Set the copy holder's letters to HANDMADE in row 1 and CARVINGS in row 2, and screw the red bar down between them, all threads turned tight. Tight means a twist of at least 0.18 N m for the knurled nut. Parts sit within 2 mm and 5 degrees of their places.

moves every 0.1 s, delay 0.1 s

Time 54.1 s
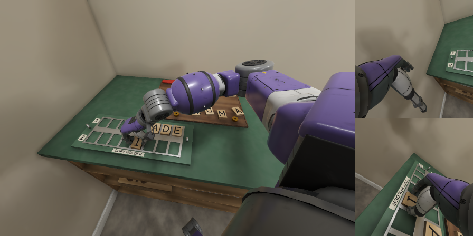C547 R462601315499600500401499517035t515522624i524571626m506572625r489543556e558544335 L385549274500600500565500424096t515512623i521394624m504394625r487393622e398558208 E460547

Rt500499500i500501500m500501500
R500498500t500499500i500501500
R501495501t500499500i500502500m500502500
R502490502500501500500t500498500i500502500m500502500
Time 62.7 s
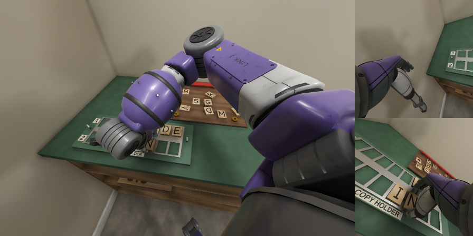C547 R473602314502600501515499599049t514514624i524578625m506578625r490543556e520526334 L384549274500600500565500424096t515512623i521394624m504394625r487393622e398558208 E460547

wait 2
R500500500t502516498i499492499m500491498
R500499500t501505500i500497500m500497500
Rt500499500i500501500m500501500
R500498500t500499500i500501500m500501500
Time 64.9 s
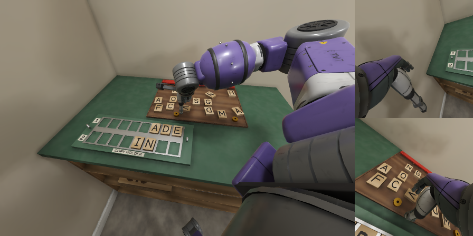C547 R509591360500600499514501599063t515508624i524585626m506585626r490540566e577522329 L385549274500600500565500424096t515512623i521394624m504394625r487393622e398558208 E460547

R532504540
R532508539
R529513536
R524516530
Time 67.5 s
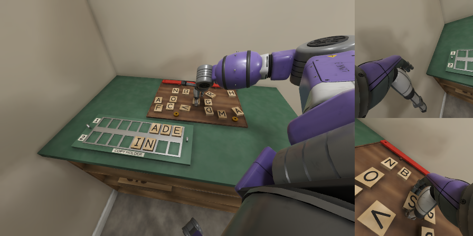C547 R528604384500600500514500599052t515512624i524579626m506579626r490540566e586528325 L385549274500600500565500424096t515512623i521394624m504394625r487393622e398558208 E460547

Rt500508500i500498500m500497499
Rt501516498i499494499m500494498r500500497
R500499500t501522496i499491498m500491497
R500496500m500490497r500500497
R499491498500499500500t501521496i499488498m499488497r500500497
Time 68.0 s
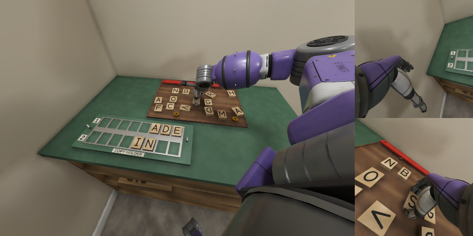C547 R528604384500600500514500599049t516514624i524578625m507578625r490540563e586528325 L385549274500600500565500424096t515512623i521394624m504394625r487393622e398558208 E460547

R498481494500493500500
R496472489501486500500i499489499r500500497
R493473483501479500500
R491481477500473500500r500501497
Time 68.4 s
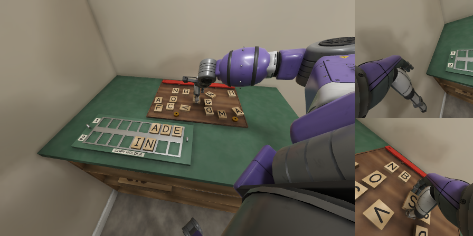C547 R527596382500600500504500600049t515514624i523578625m506578625r490540560e591528321 L385549274500600500565500424096t515512623i521394624m504394625r487393622e398558208 E460547

R490490475500470499500
R489497474500468500500
R489500473500467500500r500501498
R490500474500468500500
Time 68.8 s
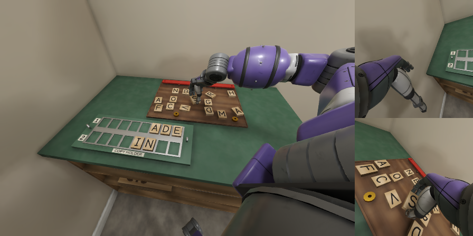C547 R523591372500600501463499593049t515514624i523578625m506578625r490541557e599530314 L385549274500600500565500424096t515512623i521394624m504394625r487393622e398558208 E460547

R489500473500468500500
R489500473500468500500r500501500
R490500474501468500500
R490500474501468500500
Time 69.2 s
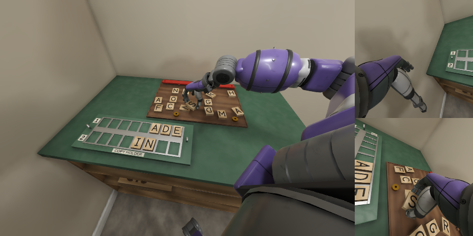C547 R518591360500600502425499566049t515514624i523578625m506578625r490542556e603532310 L385549274500600500565500424096t515512623i521394624m504394625r487393622e398558208 E460547

R489501473500467500500
R489500474500468500500
R489500474500468501500
R490500474500468501500
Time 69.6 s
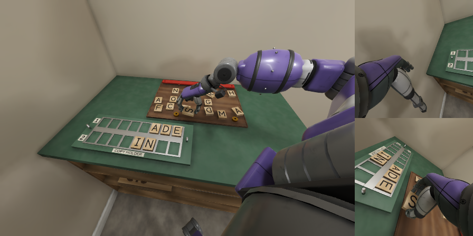C547 R514591349499600503403499524049t515514624i523578625m506578625r490543556e603531310 L385549274500600500565500424096t515512623i521394624m504394625r487393622e398558208 E460547

R490500474500468500500
R489501474500468500500
R489500474500467501500
R489500474500467501500
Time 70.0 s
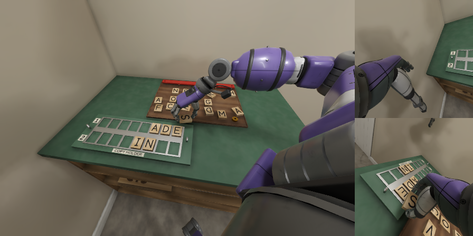C547 R510591338498600502402498478049t515514624i523578625m506578625r490543556e599530314 L385549274500600500565500424096t515512623i521394624m504394625r487393622e398558208 E460547

R489500474501468501500e481493518
R490501474501468500500t500521497m500489498e479491519
R490500474500468500500e475491520
R489501473499468500500e472492520
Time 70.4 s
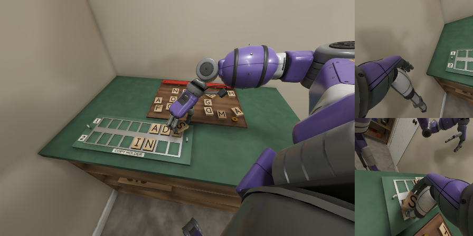C547 R505592325496600502427498431049t515514624i523578625m506578625r490543556e588527323 L384550274500600500565500424096t515512623i521394624m504394625r487393622e398558208 E460547

R489502474500468501500e470492519
R489505474500468501500
R491511477499472501500
R492514481499477500500
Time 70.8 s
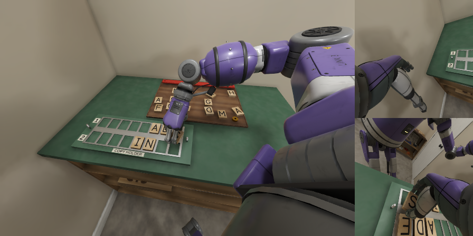C547 R501592315495600499461497408049t515514624i523578625m506578626r490543556e579524329 L385549274500600500565500424096t515512623i521394624m504394625r487393622e398558208 E460547

R495512487500485500500
R497507493500492500500
hold
R500501500500499500500
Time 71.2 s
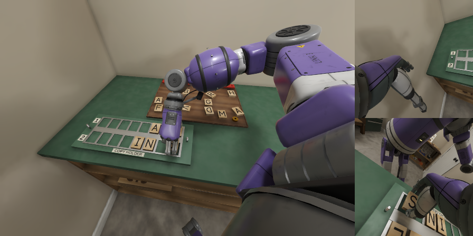C547 R498597309495600497485497401049t514514624i523578625m506578626r490543556e569525333 L385549274500600500565500424096t515512623i521394624m504394625r487393622e398558208 E460547

hold
R500500500
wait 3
R502503500500499500500
R503506501500498500500
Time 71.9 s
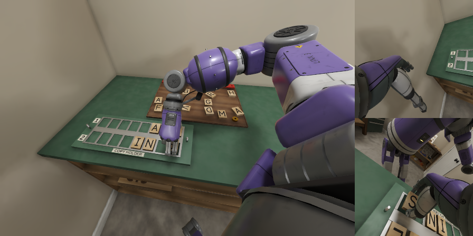C547 R498597309495600497486497401049t514514624i523578625m506578626r490543556e569525333 L385549274500600500565500424096t515512623i521394624m504394625r487393622e398558208 E460547

R503507501500498500500
R501507500
R500506500
hold
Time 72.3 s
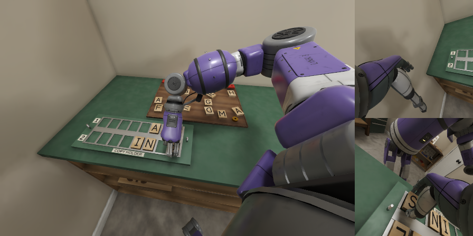C547 R499600309495600497488497401049t514514624i523578625m506578626r490543556e569526333 L385549274500600500565500424096t515512623i521394624m504394625r487393622e398558208 E460547

R500501500t502522496
hold
R502500501
R503500502
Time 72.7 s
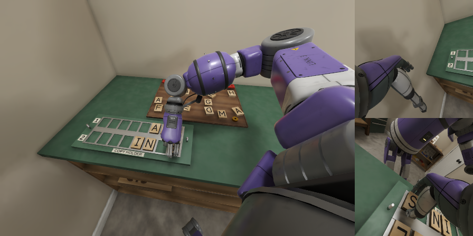C547 R499601309495600497488497401049t515514624i523578625m506578626r490543556e569527333 L385549274500600500565500424096t515512623i521394624m504394625r487393622e398558208 E460547

R502501502501500499500
R500502500502500497500e494495502
R499503499502500496500
R498503499502500496500
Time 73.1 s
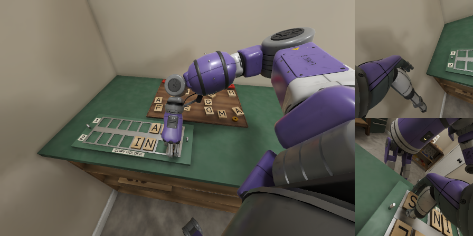C547 R500601310497600499488498401049t515514624i523578625m506578626r490543556e568526333 L385549274500600500565500424096t515512623i521394624m504394625r487393622e398558208 E460547

R499502499501500497500
hold
hold
Rt501511499i500495500m500494499
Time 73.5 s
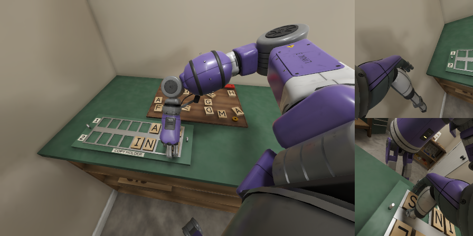C547 R500602310501600500488500401049t515514624i523578625m506578626r490543556e565525334 L385549274500600500565500424096t515512623i521394624m504394625r487393622e398558208 E460547

R500499500t501500500i500499500m500499500
Rt500499500i500501500m500501500
R500498500t500499500i500502500m500502500
R500495501t500499500i500502500m500503500
R500490502500501500500t500498500i500503500m500503500
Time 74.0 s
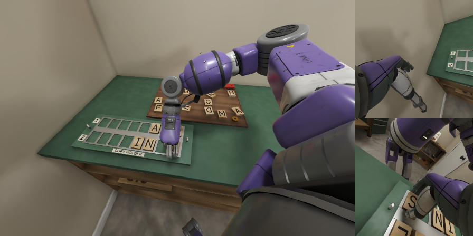C547 R500601310501600500488500401053t515512624i523580626m506580626r490543556e566525334 L385549274500600500565500424096t515512623i521394624m504394625r487393622e398558208 E460547

R502482508500507500500t500496500i500505500m500506500r500499504
R503476516500513500500r500499505
R506480526500521500500t500498500r500499505
R507488533500527500500r500499505
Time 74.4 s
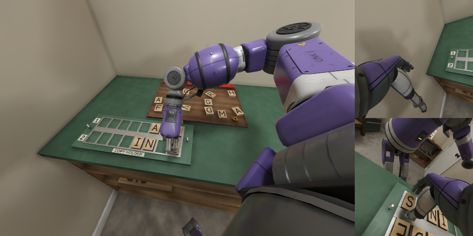C547 R500594313501600500478500402061t515509624i523584626m506585626r490542559e571523332 L385549274500600500565500424096t515512623i521394624m504394625r487393622e398558208 E460547

R508495537500530500500r500499505e526501488
R508498538500531500500
R508500538500531500500m500499500
R508500539500532500500
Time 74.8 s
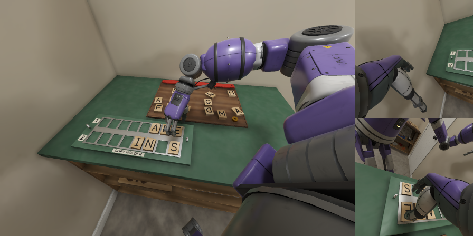C547 R503591328501600500440500420063t515508624i523585626m506586626r490541565e581524327 L385549274500600500565500424096t515512623i521394624m504394625r487393622e398558208 E460547

R508500539500532500500
R508500538500532500500
R508501537501531500500
R509501539501532500500
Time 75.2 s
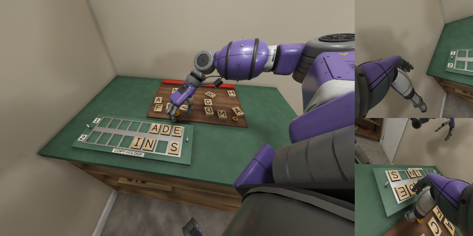C547 R506591344500600499410500455062t515508624i523585626m506585626r490541566e588527323 L385549274500600500565500424096t515512623i521394624m504394625r487393622e398558208 E460547

R509504539501531500500
R508508538500531500500
R507513534500528500500
R506516528501523500500
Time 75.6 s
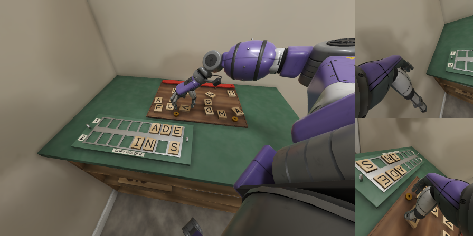C547 R510593361500600499400500501062t515508624i523585626m506585626r490541566e591528321 L385549274500600500565500424096t515512623i521394624m504394625r487393622e398558208 E460547

R504513518501515500500
R502508509501508500500
hold
R499501501
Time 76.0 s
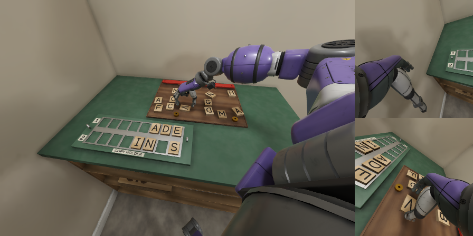C547 R512598370499600500403499526062t515508624i523585626m506585626r490541566e591529321 L385549274500600500565500424096t515512623i521394624m504394625r487393622e398558208 E460547

R499500500500500499500
hold
hold
R500502500
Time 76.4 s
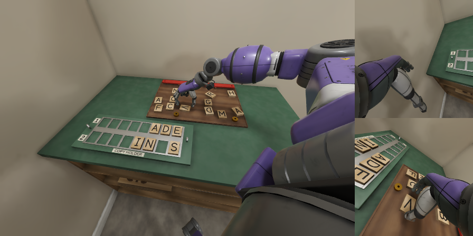C547 R511598370500600500403500526062t515508624i523585626m506585626r490541566e590529322 L385549274500600500565500424096t515512623i521394624m504394625r487393622e398558208 E460547

R500505500500499500500
R501510500500498500500
R501513500500498500500
R501511500500498500500
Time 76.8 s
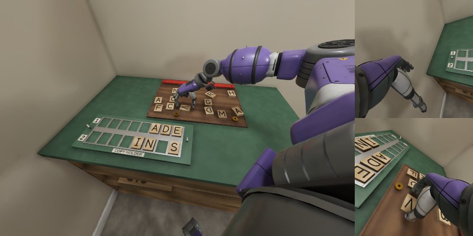C547 R512601370500600500403500524062t515508624i523585626m506585626r490541566e589529322 L385549274500600500565500424096t515512623i521394624m504394625r487393622e398558208 E460547

R500507500
R500504500
hold
hold
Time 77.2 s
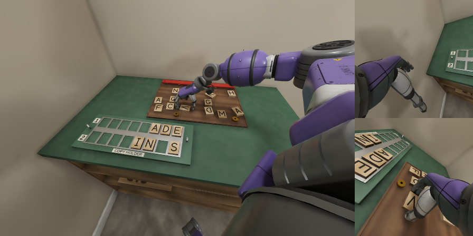C547 R512604370500600500403500522062t515508624i523585626m506585626r490541566e589529323 L385549274500600500565500424096t515512623i521394624m504394625r487393622e398558208 E460547

hold
R500500500500501500500t500505500i500496500m500495500
R500500500500502500500
R500500500500502500500t500505500i500496500m500494500
R500499500500502500500t500504500i500496500m500494500
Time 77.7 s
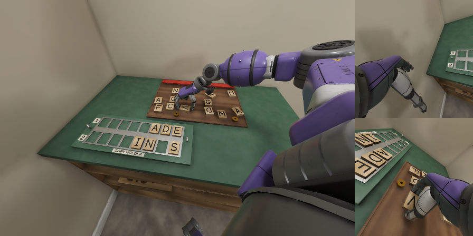C547 R512604370500600500403500524056t515511624i523582626m506581626r490541566e589529323 L385549274500600500565500424096t515512623i521394624m504394625r487393622e398558208 E460547

Rt500504500i500495500m500494500
R500500500t500499500i500495500m500500499
Rt500501500i500499500m500498499
Rt500510499i500497499m500495498r500500499
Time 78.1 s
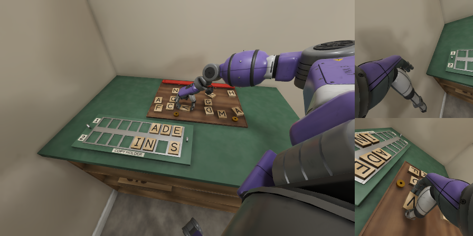C547 R512604370500600500403500526052t515511625i524578626m506578626r490541566e589529323 L385549274500600500565500424096t515512623i521394624m504394625r487393622e398558208 E460547

R500499500t501519498i500494499m500491498r500500497
R500496499t501523496i499491498m500489497
R498491498500499500500t501521497r500500497
R491481493500493501500t501521496i499490498m500488497r500500497
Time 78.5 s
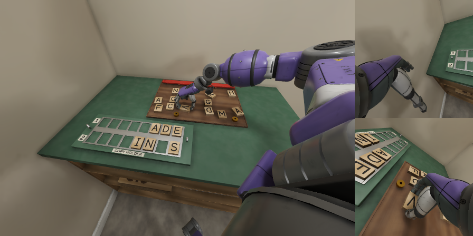C547 R512603369500600500403500525049t515514624i524578625m506577625r490541563e590529322 L385549274500600500565500424096t515512623i521394624m504394625r487393622e398558208 E460547

R483473486500487501500
R473474477501479500500i499490499r500500497e490491508
R465481471501473500500e481490513
R460489467501470501500r500501497e473491517
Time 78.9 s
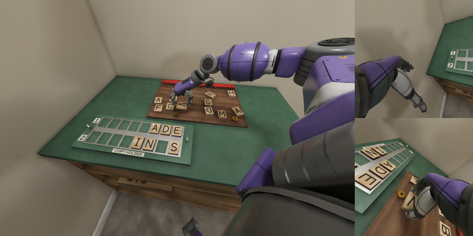C547 R505594364500600500400500508049t515513624i524577625m507577625r490541560e588527323 L385549274500600500565500424096t515512623i521394624m504394625r487393622e398558208 E460547

R460497466500470501500
R460499467500469501500
R460501467500469501500r500501499
R459500466500469501500
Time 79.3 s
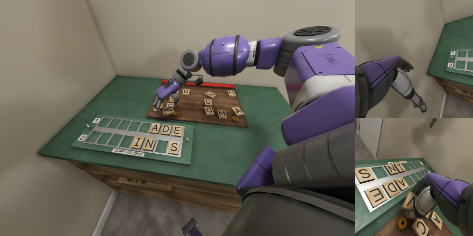C547 R488591350498600501407499464049t515514624i523577625m507577625r490542557e575525331 L385549274500600500565500424096t515512623i521394624m504394625r487393622e398558208 E460547

R460500466500469501500e452500514
R459500465500468502500e449499511
R459500466500469502500e445501508
R460503466500469502500e444505504
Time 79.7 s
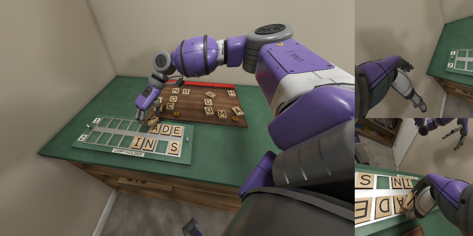C547 R471591335496600500433498426049t515514624i523577625m507577625r490543557e555525337 L385549274500600500565500424096t515512623i521394624m504394625r487393622e398558208 E460547

R461506467500470502500e441509500
R464511469500472501500e444509495
R470514475500477501500
R480511484500485501500
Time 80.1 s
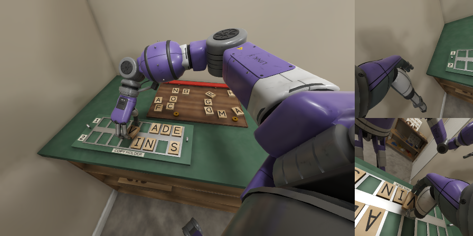C547 R455594321495600498471497404049t515514624i523577625m507577625r490543556e530528336 L385549274500600500565500424096t515512623i521394624m504394625r487393622e398558208 E460547

R490508491500492501500
hold
R499501500
hold
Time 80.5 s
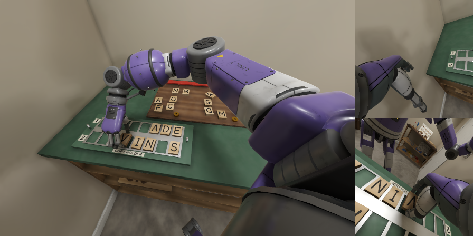C547 R449598316494600497486496401049t515514624i523577625m507577625r490543556e521531334 L384549274500600500565500424096t515512623i521394624m504394625r487393622e398558208 E460547

hold
hold
hold
hold
R501503501501499500500
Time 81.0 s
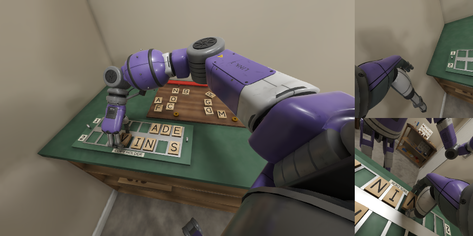C547 R449598317494600497486496401049t515514624i523577625m507577625r490543556e521531334 L384549274500600500565500424096t515512623i521394624m504394625r487393622e398558208 E460547

R502507501501498500500
R502508501
R501507500
R500505500
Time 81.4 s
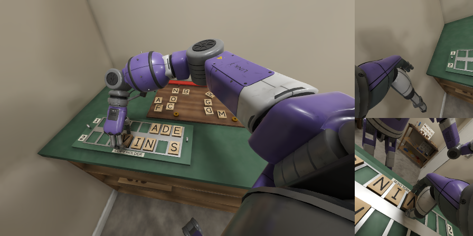C547 R450600317494600498487497401049t515514624i523577625m507577625r490543556e521532334 L384549274500600500565500424096t515512623i521394624m504394625r487393622e398558208 E460547

R500504500
hold
hold
R501500501
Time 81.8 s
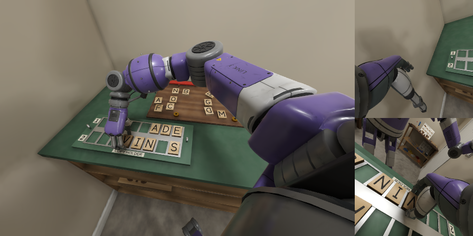C547 R450601317494600498487497401049t515513624i523577625m507577625r490543556e521533334 L384549274500600500565500424096t515512623i521394624m504394625r487393622e398558208 E460547

R503500502
R502501501501500499500
R500501500501500498500
R499502500502500497500
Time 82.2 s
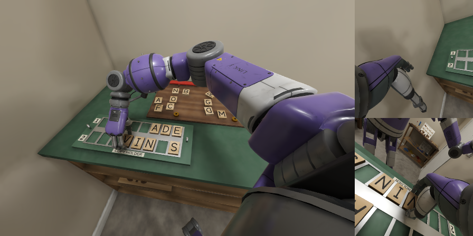C547 R450602317495600499487498401049t515514624i523577625m506577625r490543556e521533334 L384549274500600500565500424096t515512623i521394624m504394625r487393622e398558208 E460547

R498503499502500496500t503521497i500490499r500501499
R498502499501500497500
hold
hold
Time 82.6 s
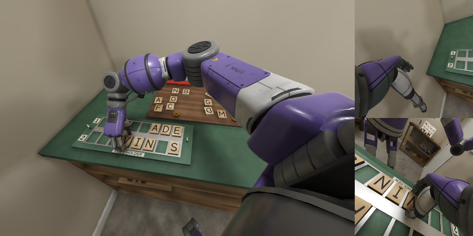C547 R450602317499600500487500401049t516513624i524577626m507577625r490543556e519533333 L384549274500600500565500424096t515512623i521394624m504394625r487393622e398558208 E460547

Rt501516498i499493499m499491498
Rt500506500i500498500m500497500
R500499500t500499500i500501500m500501500
R500498500t500499500i500501500m500501500
R501495500t500499500i500502500m500502500
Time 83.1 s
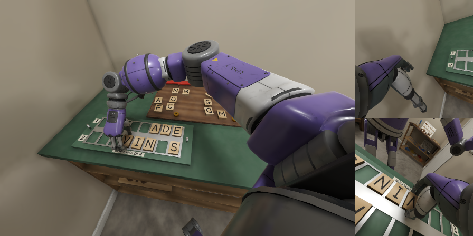C547 R450602317499600500487500401052t516512624i524579626m507578625r490543556e518533333 L384549274500600500565500424096t515512623i521394624m504394625r487393622e398558208 E460547

R502490501500501500500t500498500i500502500m500502500
R508482503500505500500t500495500i500506500m500506500r500499502e514486505
R517476506500510500500t500497500m500506500r500499505e528482508
R531479511500518500500t499498500r500499505e548482509
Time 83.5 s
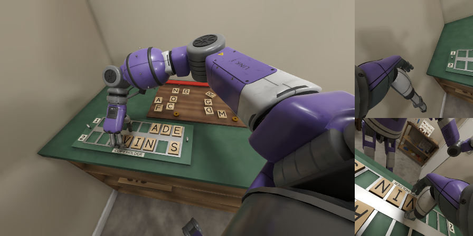C547 R452596318499600501482501402060t516508624i524583626m507583625r490543557e521529334 L385549274500600500565500424096t515512623i521394624m504394625r487393622e398558208 E460547

R541487515500525500500t499500500r500499505
R548495518499529499500r500499505
R551500518499530499500t500501500r500499504
R551500518500530500500r500499503e572496489
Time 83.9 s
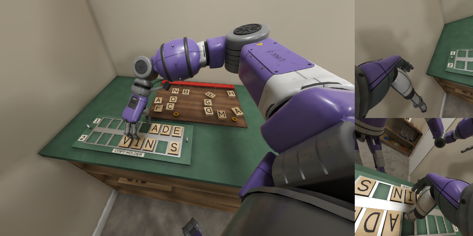C547 R470592325500600501448501415063t515508624i524585626m507585625r490541564e545525337 L384550274500600500565500424096t515512623i521394624m504394625r487393622e398558207 E460547

R550500518500530500500e567498483
R550500517499530500500e565503477
R550500518499530499500
R550500518500530499500
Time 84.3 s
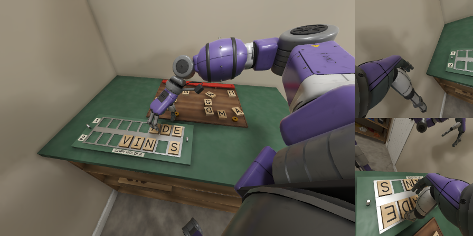C547 R491591332499600500416500446062t515508624i524585626m507585625r490541566e575524330 L385549274500600500565500424096t515512623i521394624m504394625r487393622e398558208 E460547

R551500518500531499500
R552500518500531500500
R552500518500530500500
R551500518500530499500
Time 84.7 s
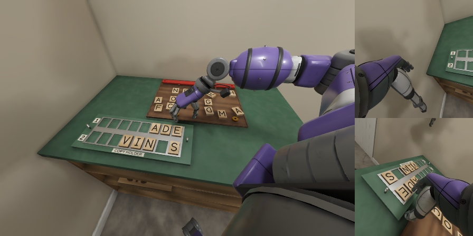C547 R513591340499600500401499488062t515508624i524585626m507585625r490541566e599530314 L385549274500600500565500424096t515512623i521394624m504394625r487393622e398558208 E460547

R550500518499530499500e529517456
R551501518499531499500e524516457
R550501518500530500500
R551500518500530499500
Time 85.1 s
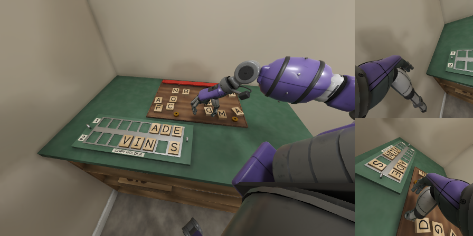C547 R537592349500600500407500538062t515508624i524585626m507585625r490541566e614539291 L384549274500600500565500424096t515512623i521394624m504394625r487393622e398558208 E460547

R551500518500530499500
R550500518500530500500e509505471
R550500518500530500500e507506474
R551503518500531499500e505504479
